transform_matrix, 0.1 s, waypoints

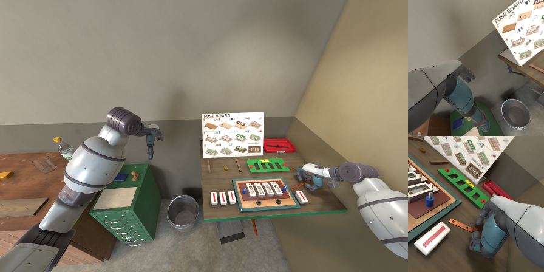R 624 -510 18, -1 0 -100, 93 35 -1, 9, tips 24 37 133, 26 80 135, 8 54 93. L 649 299 211, 0 0 -100, -100 0 0, 119, tips 21 13 152, 30 -130 154, 6 -130 154. Base. Camera 140 7 683, 79 6 -61, 8 -100 0
right matrix: -0.355 0.935 -0.008 0.624 0.935 0.355 -0.001 -0.510 0.002 -0.008 -1.000 0.018; gripper: 0.009; thumb: 0.024 0.037 0.133; index: 0.026 0.080 0.135; middle: 0.008 0.054 0.093
left matrix: 0.000 -1.000 0.002 0.649 -1.000 0.000 0.000 0.299 0.000 -0.002 -1.000 0.211; gripper: 0.119; thumb: 0.021 0.013 0.152; index: 0.030 -0.130 0.154; middle: 0.006 -0.130 0.154
base: 0.000 0.000 0.000

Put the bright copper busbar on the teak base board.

right matrix: -0.354 0.935 -0.007 0.626 0.935 0.354 -0.001 -0.509 0.002 -0.007 -1.000 0.005; middle: 0.008 0.054 0.092
left matrix: 0.000 -1.000 0.000 0.649 -1.000 0.000 0.000 0.299 0.000 0.000 -1.000 0.211
base: 0.000 0.000 0.001
